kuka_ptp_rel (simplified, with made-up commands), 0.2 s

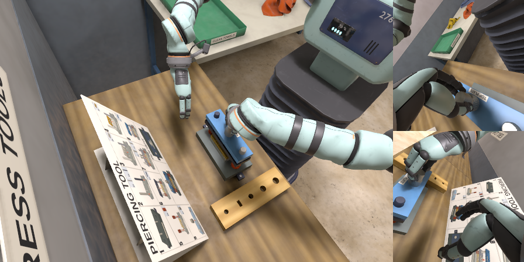R joints 43 57 -38 100 99 -72 6, 490 -207 187, 0 0 -100, 59 81 0, 65, tips 13 0 104, 20 78 105, 5 79 105. L joints 77 20 -75 70 135 -79 -47, 414 -75 158, 0 1 -100, 57 82 1, 20, tips 16 -22 105, 20 -54 106, 5 -54 106. Torso joints 374. Base. Camera 784 114 741, -40 -35 -85, -75 66 9

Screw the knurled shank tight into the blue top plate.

R: PTP_REL {A1 0.03, A2 0.00, A3 -0.03, A4 0.11, A5 -0.08, A6 -0.02, A7 0.14}
R: GRIP(64.8)
L: PTP_REL {A1 -0.37, A2 3.76, A3 -1.51, A4 7.02, A5 -7.07, A6 10.02, A7 9.70}
L: GRIP(22.0)
L: SET_thumb({thumb_x 0.4, thumb_y 1.3, thumb_z 0.2})
L: SET_index({index_x -0.6, index_y -1.8, index_z 0.0})
L: SET_middle({middle_x 0.0, middle_y -1.7, middle_z 0.1})
